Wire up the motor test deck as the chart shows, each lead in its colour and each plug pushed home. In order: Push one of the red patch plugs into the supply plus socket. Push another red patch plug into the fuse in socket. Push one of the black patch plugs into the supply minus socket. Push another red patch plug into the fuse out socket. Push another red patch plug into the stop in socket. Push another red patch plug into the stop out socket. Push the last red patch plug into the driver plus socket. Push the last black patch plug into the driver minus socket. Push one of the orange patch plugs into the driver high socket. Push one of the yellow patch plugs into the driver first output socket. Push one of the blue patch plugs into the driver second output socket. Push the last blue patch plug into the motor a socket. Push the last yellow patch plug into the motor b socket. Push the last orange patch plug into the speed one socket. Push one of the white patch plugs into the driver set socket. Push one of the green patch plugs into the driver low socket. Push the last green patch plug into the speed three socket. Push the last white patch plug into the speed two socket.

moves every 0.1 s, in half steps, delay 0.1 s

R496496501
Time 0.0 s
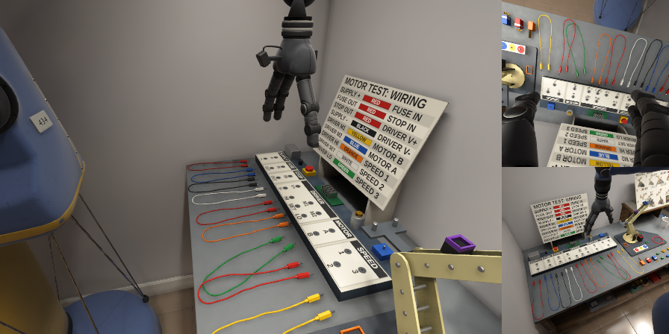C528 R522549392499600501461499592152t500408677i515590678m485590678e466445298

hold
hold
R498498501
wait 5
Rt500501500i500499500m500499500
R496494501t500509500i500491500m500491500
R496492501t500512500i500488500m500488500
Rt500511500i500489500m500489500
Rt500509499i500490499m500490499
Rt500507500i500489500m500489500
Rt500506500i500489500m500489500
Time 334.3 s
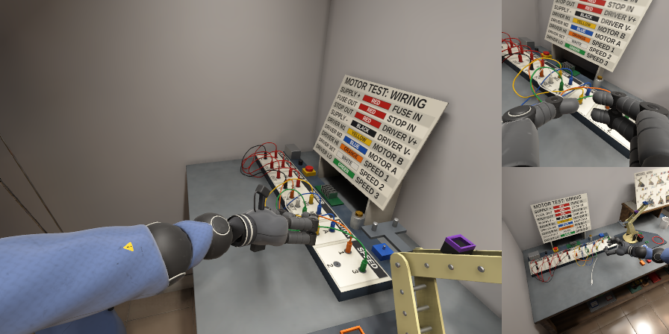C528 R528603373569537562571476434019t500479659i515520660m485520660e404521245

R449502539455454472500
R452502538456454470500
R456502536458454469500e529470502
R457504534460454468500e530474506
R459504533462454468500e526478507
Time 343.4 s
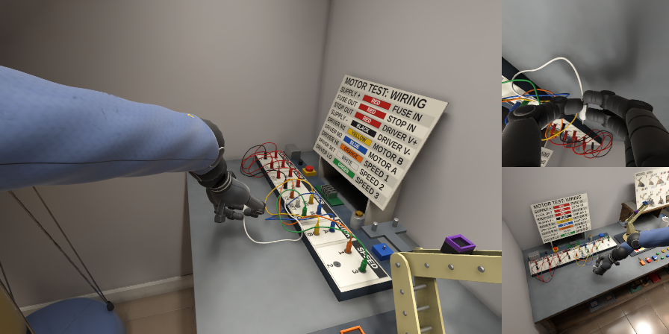C528 R494619400528585545406513532001t500485659i515505661m485511660e438501264

R529484476536554516500t500512493i500489494m500490495
R529486476536552516500
R529488474538552515500t500513492i500489493m500489494
R529488474539552517500
R530488473540552519500t500515491i500488492m500488493
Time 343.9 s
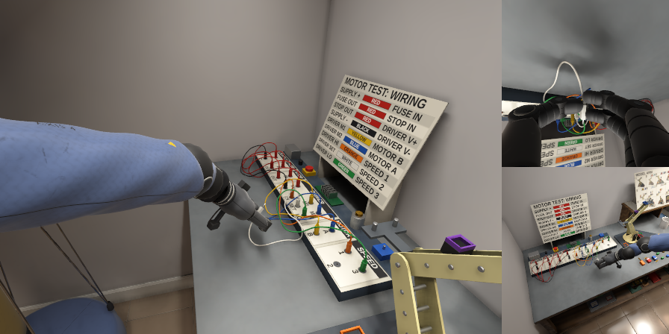C528 R503615394540575553434484573000t500485659i515505661m485511661e428504255

R532488473541550518500
R532490471541550518500e474514482
R532488471541548518500t500516490i500487492m500487493e477512485
R533486474543548518500
R532490473544548519500t500517489i500486491m500486492
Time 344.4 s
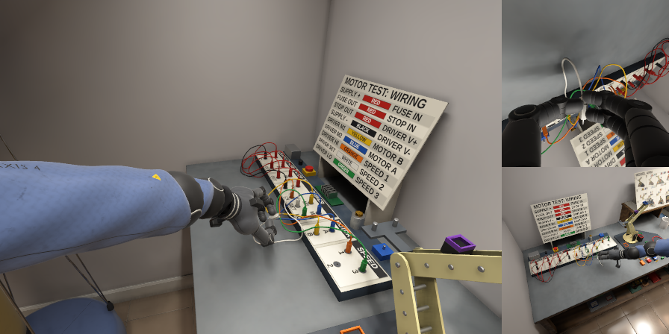C528 R513612386553563557482443580000t500485659i515504660m485511661e422507250

R532490473546546519500
R534490472545544517500
R534492472548542518500t500518488i500486491m500485491
R534492472550542517500
R532492473550542517500e480530503
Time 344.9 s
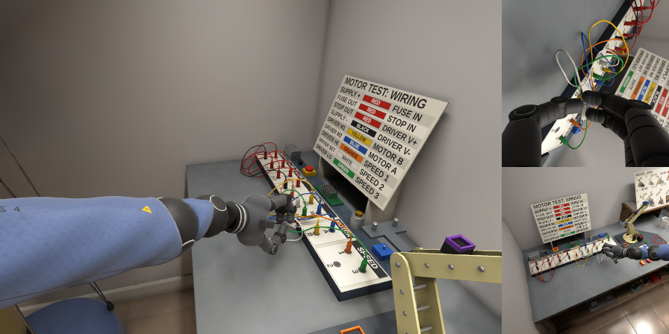C528 R522610379564553555520418554000t500486659i515504660m485511661e415513248

R532492473551540517500e481532507
R532492473553538516500e480536510
R530494473553538514500
R532496473554536513500
R529498476556534513500
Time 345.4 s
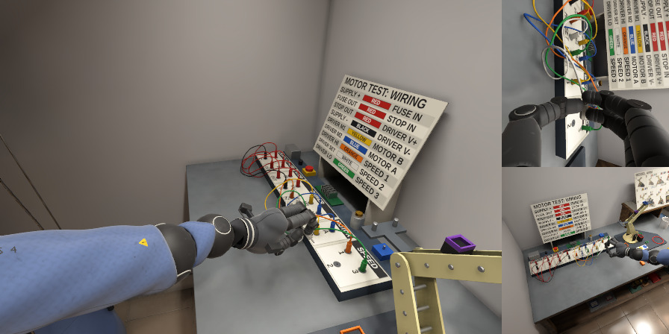C528 R533609371577539551548412495000t500486659i515504660m485511661e410521249

R529498476558532512500
R527498477558530512500e476552526
R527498477560528511500e477552530
R526502479561526509500e475558535
R523504481563522508500
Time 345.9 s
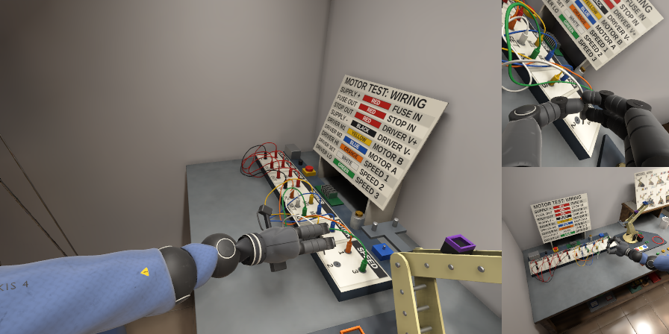C528 R542609364586525545550437441000t500486660i515503660m485511661e403533254

R520504484562518506500
R517506487562514506500
R513510491560512505500
R510514492548508503500e482550548
R506516493532504500500
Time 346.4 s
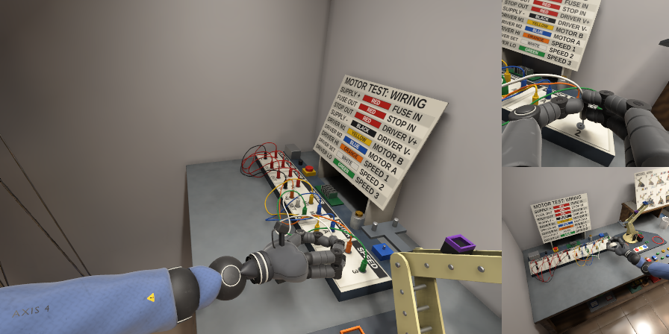C528 R547610359590510542543479412000t500486660i515503660m485511661e395549264

R503510497515502501500
R499502498t500517489i500487492m500486492
Rt500513492i500490494m500488494
hold
R499496503
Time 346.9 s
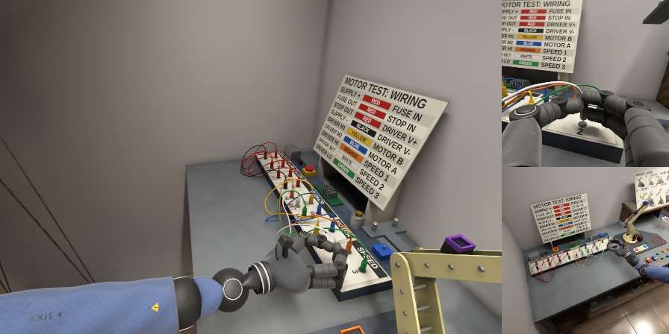C528 R549613358591503541541498409000t500486660i515503660m485511661e393553269

R507500506502500499500
R515506511506500498500
R514508509
R506506504
R498506501
